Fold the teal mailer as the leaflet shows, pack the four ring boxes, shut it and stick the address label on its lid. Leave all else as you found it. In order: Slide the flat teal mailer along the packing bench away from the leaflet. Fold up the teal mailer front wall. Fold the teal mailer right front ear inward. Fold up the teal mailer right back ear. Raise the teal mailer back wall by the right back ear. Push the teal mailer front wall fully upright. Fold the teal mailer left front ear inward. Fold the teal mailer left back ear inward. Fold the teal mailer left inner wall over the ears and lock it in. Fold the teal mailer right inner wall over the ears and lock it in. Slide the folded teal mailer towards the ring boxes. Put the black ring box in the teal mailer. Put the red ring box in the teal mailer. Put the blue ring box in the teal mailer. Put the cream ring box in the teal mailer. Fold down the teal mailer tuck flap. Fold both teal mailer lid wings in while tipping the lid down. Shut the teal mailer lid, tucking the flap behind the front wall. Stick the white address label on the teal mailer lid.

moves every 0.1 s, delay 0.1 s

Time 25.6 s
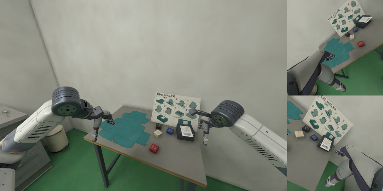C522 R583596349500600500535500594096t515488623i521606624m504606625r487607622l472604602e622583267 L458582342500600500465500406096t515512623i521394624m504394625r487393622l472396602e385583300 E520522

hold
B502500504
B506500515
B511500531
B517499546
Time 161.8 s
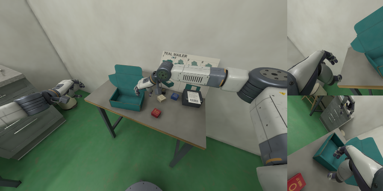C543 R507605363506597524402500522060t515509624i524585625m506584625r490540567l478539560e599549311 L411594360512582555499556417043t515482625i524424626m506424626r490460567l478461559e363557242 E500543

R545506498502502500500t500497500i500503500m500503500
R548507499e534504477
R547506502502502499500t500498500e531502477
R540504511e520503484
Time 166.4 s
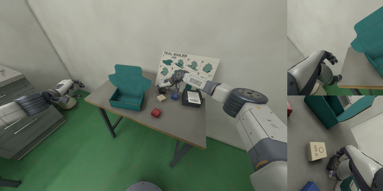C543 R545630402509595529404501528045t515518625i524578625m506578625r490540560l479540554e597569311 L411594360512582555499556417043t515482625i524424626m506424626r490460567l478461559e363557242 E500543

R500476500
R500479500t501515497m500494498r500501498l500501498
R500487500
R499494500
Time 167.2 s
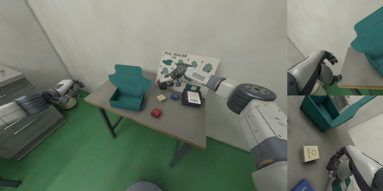C543 R544620402509595529404500528045t515518624i524578625m506578625r490542556l478542551e599564311 L411594360512582555499556417043t515482625i524424626m506424626r490460567l478461559e363557242 E500543

R500476497e505483499
R497470486e515480493
R493477472499500500500e522483488
R490486458499499500500e529486484
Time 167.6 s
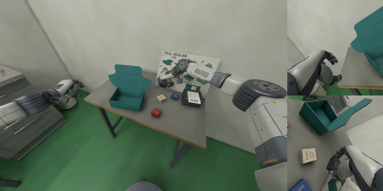C543 R544612398509595529404501528045t515518624i524578625m506578625r490542556l478542551e601560310 L411594360512582555499556417043t515482625i524424626m506424626r490460567l478461559e363557242 E500543

R488493451499499501500e530487480
R487497447498498501500e528490480
R485498447e523490482
R483497450498498500500
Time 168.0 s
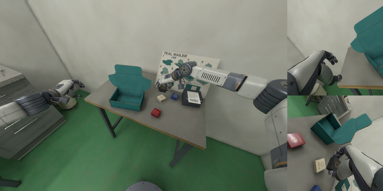C543 R539609380508596528404500527045t515518624i524578625m506578625r490542556l478542551e612555303 L411594360512582555499556417043t515482625i524424626m506424626r490460567l478461559e363557242 E500543

R479498455
R470498469498499501500
R461500482498499501500
R452500495e470496523
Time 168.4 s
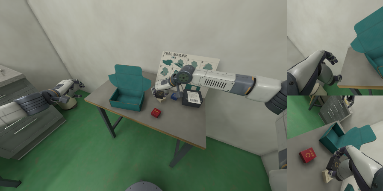C543 R529608365507596527403500525045t515518624i524578625m506578625r490542556l478542551e616552299 L411594360512582555499556417043t515482625i524424626m506424626r490460567l478461559e363557242 E500543

R447500503498498500500e461493527
R445499508e455495528
R444500510
R446501513501499500500
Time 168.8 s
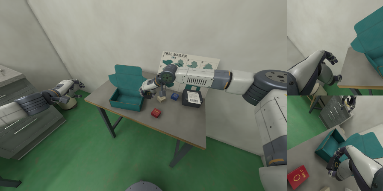C543 R509609365507597525403501523045t515518624i524578625m506578625r490542556l478542551e603550309 L411594360512582555499556417043t515482625i524424626m506424626r490460567l478461559e363557242 E500543

R448501517502499500500
R449500521e449503517
R449501523502500500500e447503514
R449501523503499500500e445504511
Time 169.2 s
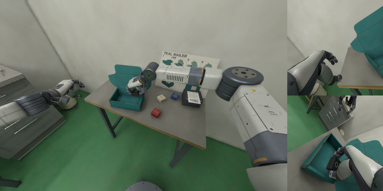C543 R489609372507596526403501523045t515518624i524578625m506578625r490542556l478542551e584551317 L411594360512582555499556417043t515482625i524424626m506424626r490460567l478461559e363557242 E500543

R450502523503499500500
R457507520503499500500
R468516515
R482529509502500500500
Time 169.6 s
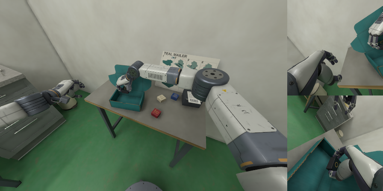C543 R471611381507596529402500521045t515518624i524578625m506578625r490542556l478542551e563554320 L411595360512582555499556417043t515482625i524424626m506424626r490460567l478461559e363557242 E500543

R493536504
R500538501
R501534500e497515499
R501528500
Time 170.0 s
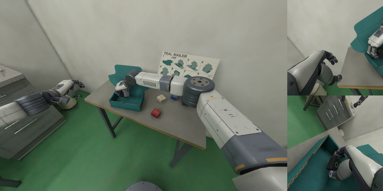C543 R468624382507595530402500522045t515518624i524578625m506578625r490542556l478542551e556563320 L411594360512582555499556417043t515482625i524424626m506424626r490460567l478461559e363557242 E500543

R500521500t501513498m500494499r500501500
R500512500t501511498i500493499m500495499
Rt500508499i500495500m500497500
Rt500503500i500498500m500499500r500499500
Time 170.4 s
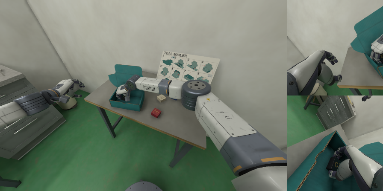C543 R468631382507595530402500522045t515518624i524577625m506578625r490543556l478542551e555566320 L411594360512582555499556417043t515482625i524424626m506424626r490460567l478461559e363557242 E500543

Rt500499500i500501500m500501500
Rt500497500i499503500m500503500
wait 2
Rt500496500i500502500m500502500r500499502l500499501
Rm500501500r500497503l501498505
Rr500499506l500499504
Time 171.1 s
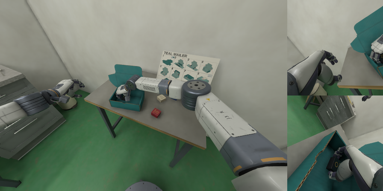C543 R468631382507595530402500522052t515514624i523581626m506582625r490542556l478541551e555566320 L411594360512582555499556417043t515482625i524424626m506424626r490460567l478461559e363557242 E500543

Rl501498504
R500499500r500500503l500499505
R500493500r500500502
R500484500t500499500r500500502
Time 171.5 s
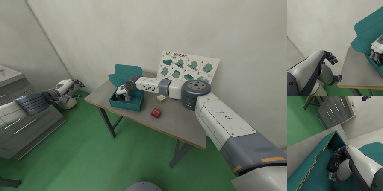C543 R468631382507595530402500522056t515512624i523582626m506582625r490540562l479539556e555566320 L411594360512582555499556417043t515482625i524424626m506424626r490460567l478461559e363557242 E500543

R500471500r500500502
R501461499t500498500i500502500m500502500r500500502l501500501
R506458496r500500502
R514462491499501500500t500498500i500503500m500503500e521473501
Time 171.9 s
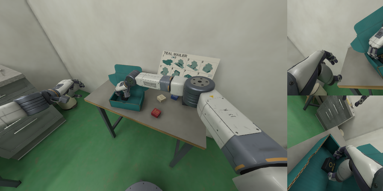C543 R468621382507595530402500522057t515511624i523582626m506583625r490540565l478539559e556561320 L411594360512582555499556417043t515482625i524424626m506424626r490460567l478461559e363557242 E500543

R527474483498503500500e536475499
R539486476497504501500t500497500i500502500m500502500e547479497
R546495471496505501500
R548496470496505501500t500497500i500502500m500502500
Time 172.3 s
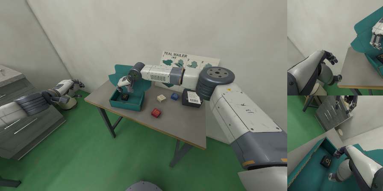C543 R477610376507596528403500525062t515509624i523585626m506585625r490540566l479539560e569552320 L411594360512582555499556417043t515482625i524424626m506424626r490460567l478461559e363557242 E500543

R547497469496505501500m500502500
R547497470496506501500t500498500i500502500m500502500
R548499470496508501500e548492481
R548500471496511501500e547492478
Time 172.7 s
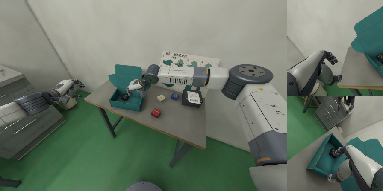C543 R495609364507597523405499531066t515506624i523587626m506587625r490540566l479539560e590549315 L411594360512582555499556417043t515482625i524424626m506424626r490460567l478461559e363557242 E500543

R548501472497515501500e544493476
R547504473497518501500
R544507476497518501500
R539512478497516501500
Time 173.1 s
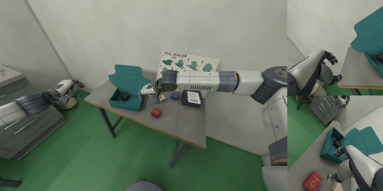C543 R514609353509598518412499548068t515505624i523588626m506588625r490540566l479539560e607546306 L411594360512582555499556417043t515482625i524424626m506424626r490460567l478461559e363557242 E500543

R525520486497511500500
R511523494
R502518499
hold
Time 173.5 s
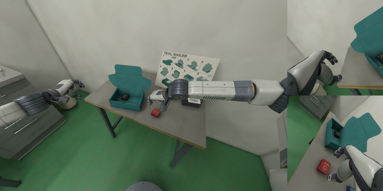C543 R524616347511599513421500562068t515505624i523588626m506588625r490540566l479539560e615551300 L411594360512582555499556417043t515482625i524424626m506424626r490460567l478461559e363557242 E500543

hold
hold
hold
R499508501
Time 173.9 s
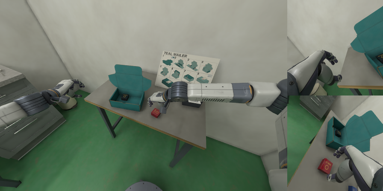C543 R525618347511599513421500561068t515505624i523588626m506588625r490540566l479539560e615552300 L411594360512582555499556417043t515482625i524424626m506424626r490460567l478461559e363557242 E500543

R500516501i500501500
R500524500500499500500t500505500i500499500m500498500l500500499e499510502
R501526501t500504500i500497500m500496500l500500499e499510502
R500526500l500501500
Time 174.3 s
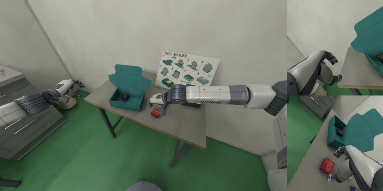C543 R525622347511599513421501561067t515506625i523588626m506588625r490540566l479539560e615554300 L411594360512582555499556417043t515482625i524424626m506424626r490460567l478461559e363557242 E500543

R500522500i500500499m500499500l500500501
R500514500t500507500i500498500m500497500r500500499l500500499
R500506500t500502500i501500500m500499500r499500500l501500500
Rt500499500i500498500m500500501r500500501
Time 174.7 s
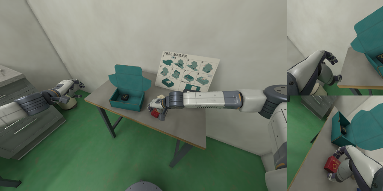C543 R525631347511599513421501561060t515510625i523586625m506584625r490540566l479539560e614559301 L411594360512582555499556417043t515482625i524424626m506424626r490460567l478461559e363557242 E500543

Rt500499500i501500500m500499500r500500501l500500501
Rt500505500i500498500m500497500r500500499l500500499
Rt500501500i500497500m500498500r500500499l500499500
Rt500504500m500497500l500500499
